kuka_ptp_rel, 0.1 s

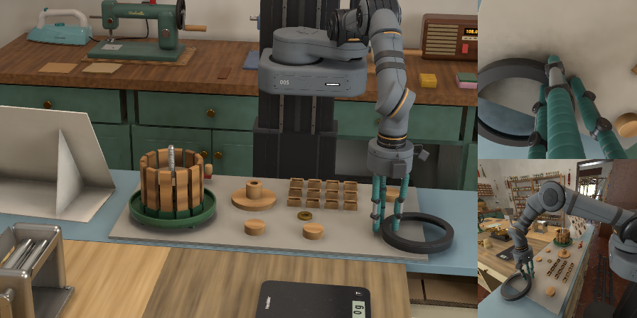R joints -67 54 63 73 -13 51 15, 570 241 29, 0 0 -100, -28 -96 0, 37. Torso joints 854. Camera 2239 97 894, -91 -11 -40, -12 99 1

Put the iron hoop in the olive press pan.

PTP_REL {A1 -0.04, A2 0.06, A3 0.00, A4 0.06, A5 0.02, A6 -0.08, A7 0.01}
GRIP(13.7)
